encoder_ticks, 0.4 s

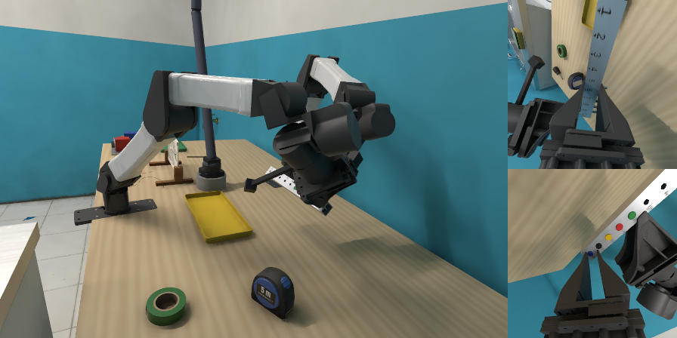R joints 27 48 41 65 44 -16, 461 34 147, -6 78 -62, -79 34 51, 16. L joints 19 14 95 48 51 31, 373 61 147, 8 -69 -71, -3 72 -70, 25. Camera 828 -361 384, -80 51 -33, 51 85 8
2356,2594,2517,2789,2543,1866,16,2262,2204,3131,2596,2627,2399,25

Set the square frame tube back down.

2355,2595,2509,2797,2541,1863,24,2262,2201,3131,2595,2625,2399,15
